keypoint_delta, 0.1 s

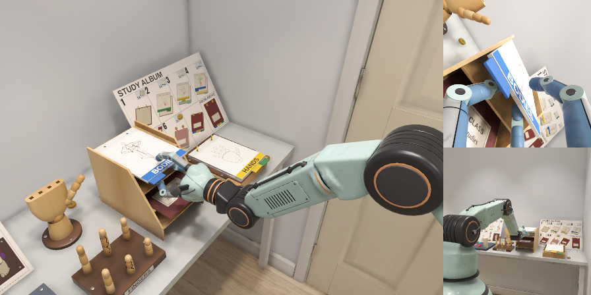R -141 546 666, -82 4 57, 45 -57 69, 39, tips 0 -28 147, 24 14 147, -24 14 146. Base. Camera 1482, 1 59 81, 100 -1 0

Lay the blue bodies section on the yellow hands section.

R500500500503495506496504495t500505500i496497500m503498500 B500500500
